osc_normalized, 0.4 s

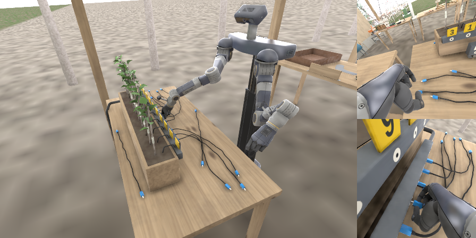R 648 -147 42, 36 27 -89, -3 -95 -30, 0, tips 16 36 105, 18 59 107, 6 45 63, -10 43 57, -21 42 52. L 423 543 220, 10 -28 -95, -94 -34 0, 16, tips 17 -25 107, 17 -68 107, 7 -44 74, -10 -40 66, -21 -39 59. Base. Camera 990 1062 854, -30 -78 -55, -92 39 -5

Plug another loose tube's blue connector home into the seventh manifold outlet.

[0.027, 0.009, 0.002, 0.003, -0.001, -0.003, 1.00, 0.000, 0.000, 0.000, 0.002, -0.006, -0.007, 0.000, 0.000, -0.007, 0.000, 0.000, 0.000, 0.000, 0.000, 0.000, -0.002, 0.000, 0.001, 0.000, 0.000, 0.000, 0.67, 0.000, 0.000, 0.000, 0.000, 0.000, 0.000, 0.000, 0.000, 0.000, 0.000, 0.000, 0.000, 0.000, 0.000, 0.000, 0.000, 0.000, 0.000]
